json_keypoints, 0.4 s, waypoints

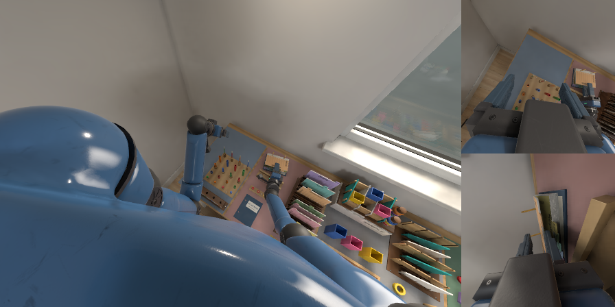R 609 -48 812, 96 10 -26, -26 -3 -97, 28. L 510 300 1084, 57 0 -82, 13 -99 9, 94. Base. Camera 91 29 1695, 47 22 -86, 43 -90 0
{"right": {"points": [493.8, -58.9, 843.2, 615.3, -46.9, 835.0, 602.9, -48.1, 788.9]}, "left": {"points": [441.6, 299.7, 1182.5, 516.9, 243.4, 1088.7, 502.4, 356.1, 1078.7]}, "base": [0.0, 0.0, 0.000]}

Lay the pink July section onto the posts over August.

{"right": {"points": [469.0, -61.9, 850.1, 590.4, -49.5, 841.8, 578.0, -50.9, 795.7]}, "left": {"points": [441.9, 299.8, 1182.4, 517.1, 243.5, 1088.6, 502.7, 356.1, 1078.6]}}
